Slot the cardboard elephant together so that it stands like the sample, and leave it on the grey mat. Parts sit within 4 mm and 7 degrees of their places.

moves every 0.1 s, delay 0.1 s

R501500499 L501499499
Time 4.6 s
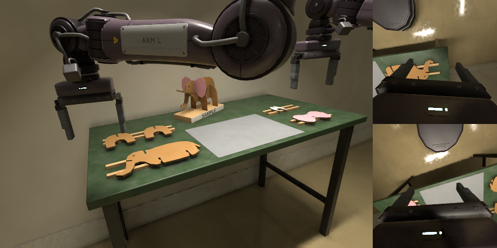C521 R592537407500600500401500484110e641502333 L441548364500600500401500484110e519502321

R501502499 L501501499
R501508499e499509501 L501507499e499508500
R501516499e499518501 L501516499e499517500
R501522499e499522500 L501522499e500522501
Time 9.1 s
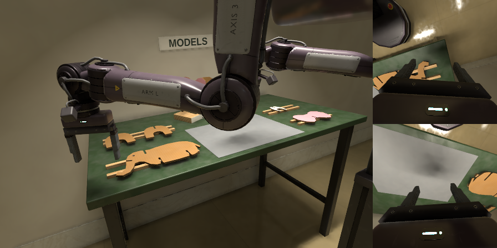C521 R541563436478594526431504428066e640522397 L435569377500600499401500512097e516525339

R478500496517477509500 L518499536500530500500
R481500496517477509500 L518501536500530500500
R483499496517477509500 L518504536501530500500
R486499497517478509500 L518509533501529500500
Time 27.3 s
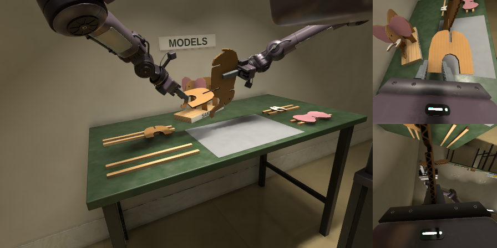C521 R532532460412515454548529417006e651480449 L493548455556563553546530416034e452480345

hold
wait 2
L501499499
L502498500
L505498501500501500500
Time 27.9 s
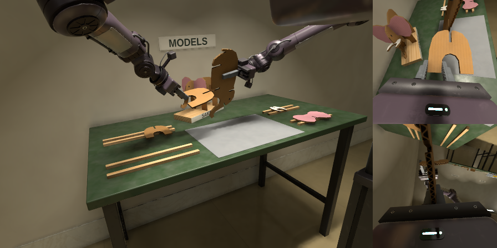C521 R532532460412515454548529417006e650480449 L493548455556563553546529416034e452480346

L508497503
L511497504
L513497504
L513498505
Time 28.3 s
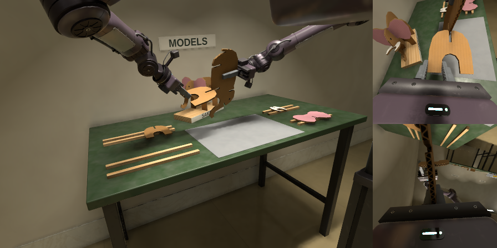C521 R532532460412515454548529417006e650480449 L497547458557563553545529416034e452481348

L513498505
L513497505
L513497505
L513497504
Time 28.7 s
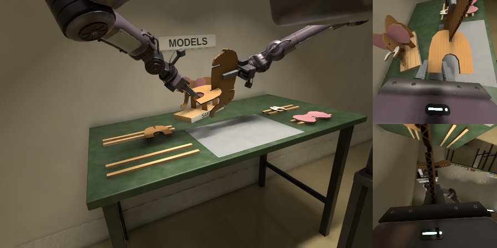C521 R532532460412515454548529417006e651480449 L503546461557563553545529416034e454483351

L513497504
L513497505
L513497505
L512497504
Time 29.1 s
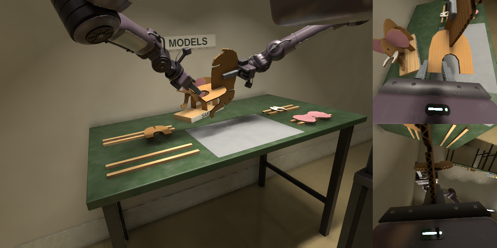C521 R532532460412515454548529417006e651480449 L508545463557563553546529416034e455484354

L510498503
L508498502
L506498502
L505499501
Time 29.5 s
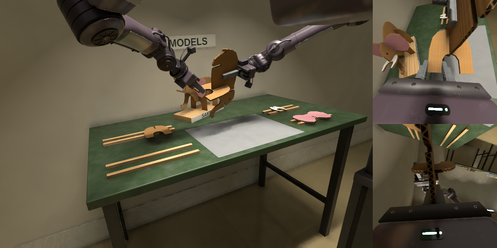C521 R532532460412515454548529417006e651480449 L512544465557563553545529416034e456485356

hold
hold
L501499499
hold
hold
L501499499500500500516
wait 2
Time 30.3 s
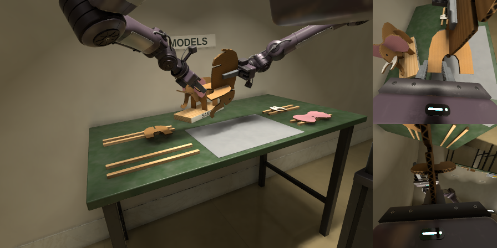C521 R532532460412515454548529417006e651480449 L512544465557563553545529416034e456485356

hold
hold
hold
L499498498
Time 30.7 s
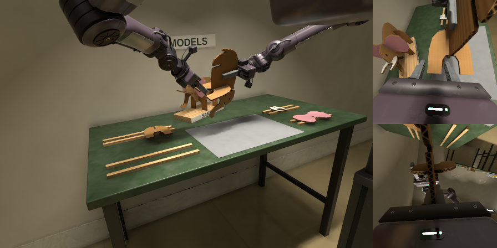C521 R532532460412514454548529417006e651480449 L512544465557563553545529416050e456485356

L497496496
L491493493500498500505
L482490489499494499500
L472493487498489498500
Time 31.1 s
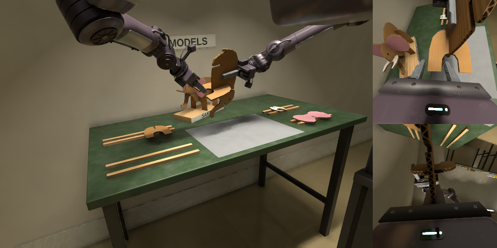C521 R532532460412514454548529417006e651480449 L509542464556563554548529417050e454483352

L464499488497482497500
L459509490496477496500
L457516494495474496500
L458522496495473496500
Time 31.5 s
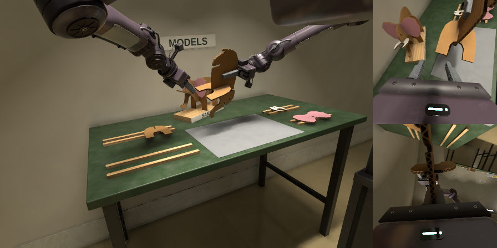C521 R532532460412515454548529417006e651480449 L493544458542564565571522433055e452481340

L459526497495472496500
L459529498495472496500
L460529498495472496500
L462531497495472496500
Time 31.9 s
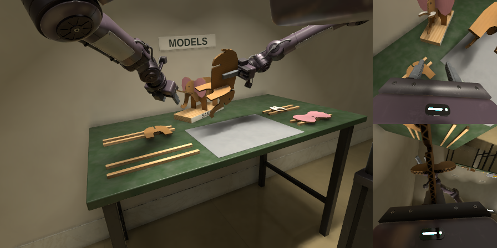C521 R532532460412515454548529417006e650480449 L474556457517567572594512467055e453484335

L464533497495473496500
L467535497495473496500
L471536497495473496500
L477533497495476496500
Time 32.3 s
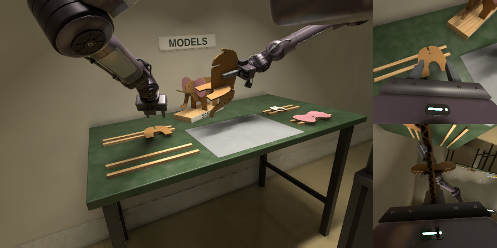C521 R532532460412515454548529417006e650480449 L458571455492573568600504508055e458492338

L485526497496482497500
L492517498498488499500
L497509498499494500500
hold
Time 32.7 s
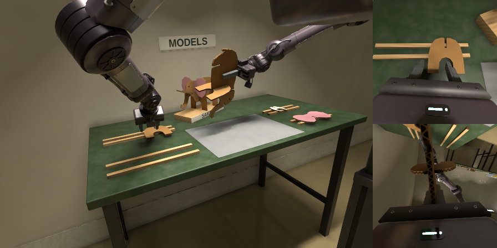C521 R532532460412515454548529417006e650480449 L452582455479576561595500532055e461497341

hold
L500499500500500500500
L500499500
hold
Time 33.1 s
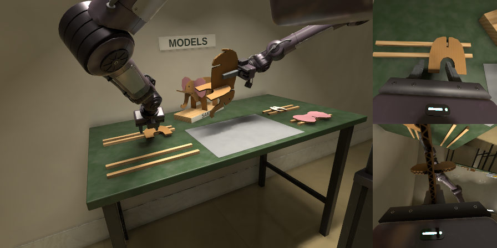C521 R532532460412515454548529417006e650480449 L452582455479577561594500533055e461497342

L501500499
L501503499
L501506499
L500509500
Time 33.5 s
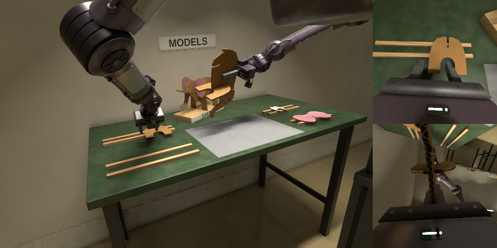C521 R532532460412515454548529417006e650480449 L452583455479577561594500533055e462497342

L500512500
L500512499
L501510499
L501506499
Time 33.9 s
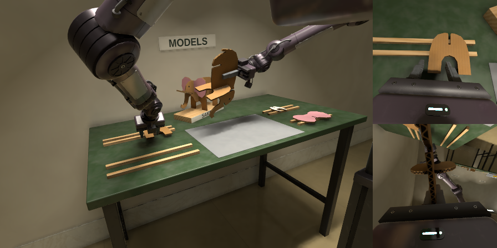C521 R532532460412515454548529417006e650480449 L452589455479577561595500533055e464500344

L501504499500500500466
hold
hold
hold
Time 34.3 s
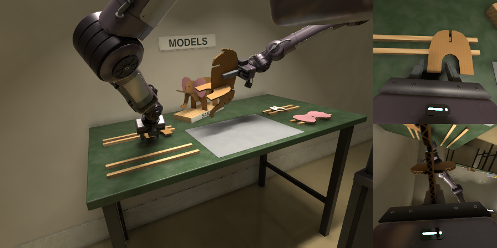C521 R532532460412515454548529417006e650480449 L452591455479577561595500533048e464500345

hold
hold
L500498499
L500494499
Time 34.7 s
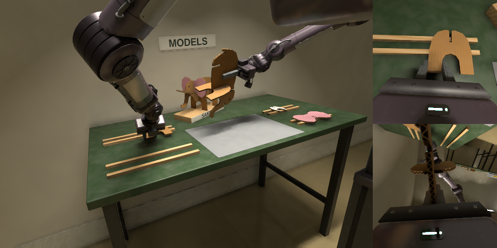C521 R532532460412515454548529417006e650480449 L452590455479577561595500533034e464500344

L501488499501502500500
L502478499501506501500
L504468498502512502500
L507459497504519503500
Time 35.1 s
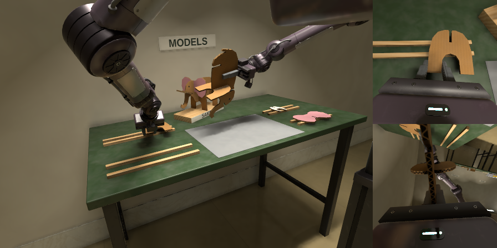C521 R532532460412514454548529417006e650480449 L453581455483575564597502523034e460495341

L511454495505523503500
L515452493505526504500
L518452491505528504500
L521453490505528504500
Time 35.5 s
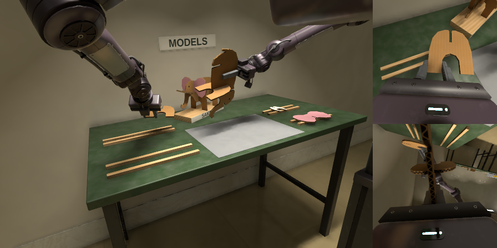C521 R532532460412515454548529417006e650480449 L459561452505570571599508486034e453482332

L523455489506527504500
L526456488506528504500
L529457487505528504500
L531458488505528504500
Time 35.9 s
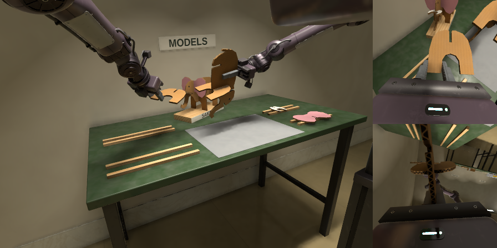C521 R532532460412515454548529417006e650480449 L470542447530566569584517448034e449472327

L534461491506528504500
L537465494506527504500
L537472498505524504500
L534480502503518503500
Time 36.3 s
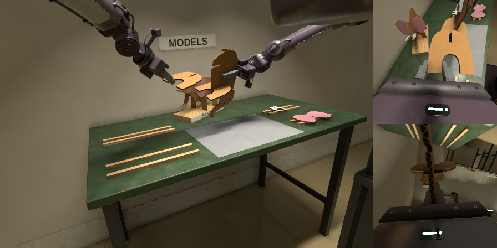C521 R532532460412515454548529417006e650480449 L485527445551563558556527421034e448469330

L527487503502512501500
L517493503501506501500
L509497502
hold
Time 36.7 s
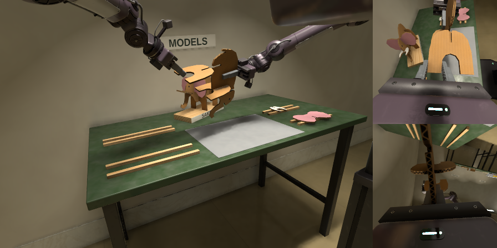C521 R532532460412515454548529417006e650480449 L493524447556563553546529416034e448470335

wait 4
L501500499
hold
hold
hold
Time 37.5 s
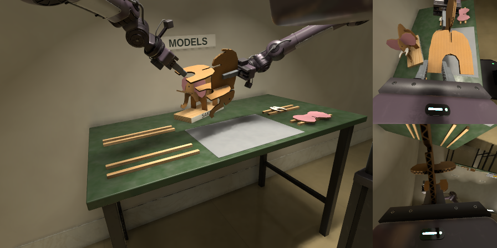C521 R532532460412515454548529417006e650480449 L493524447556563553546529416034e448470335

L502499500
L506499501
L509498502501501500500
L511497504
L512497505500500500500
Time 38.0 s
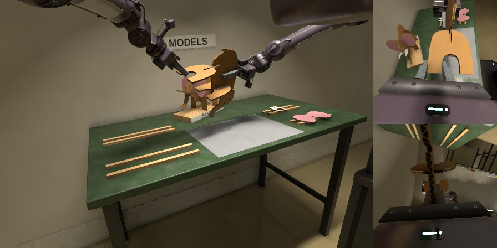C521 R532532460412515454548529417006e650480449 L495523448557563553545530416034e448471337

L513497505
L513497504
L513497504
L514497505
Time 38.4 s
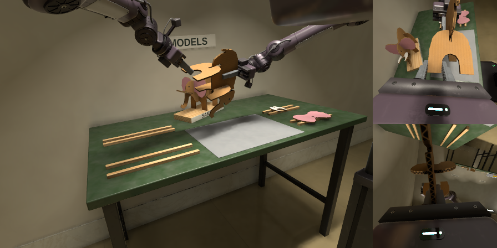C521 R532532460412515454548529417006e650480449 L501523451556563553546530416034e449473340

L513497505
L513497505
L513497505
L513497505
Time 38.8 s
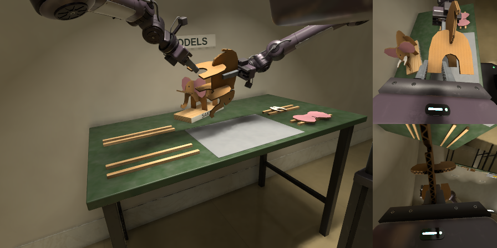C521 R532532460412515454548529417006e650480449 L506522454557563553546530416034e450475344

L512498504
L511498503
L508498502
L506498502
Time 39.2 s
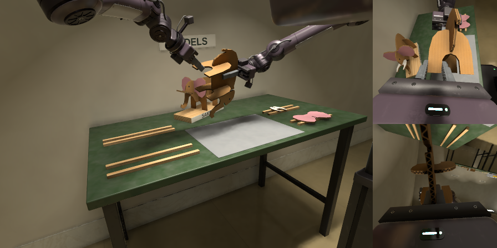C521 R532532460412515454548529417006e651480449 L511521456557563553546530416034e450476347

L505499501
L504499500
hold
hold
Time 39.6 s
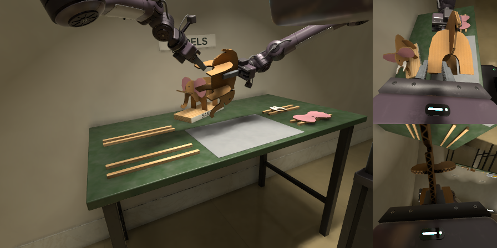C521 R532532460412515454548529417006e651480449 L512520457556563553545530416034e451477348

hold
L502500499500500500516
hold
L501500499
hold
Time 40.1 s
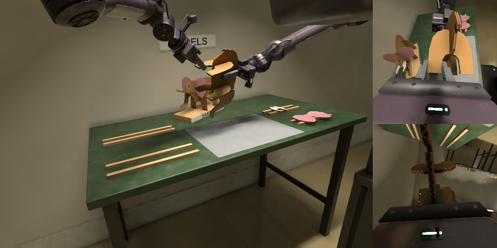C521 R532532460412515454548529417006e651480449 L512520457556563553545530416034e451477348

hold
hold
L499498498
L497495496
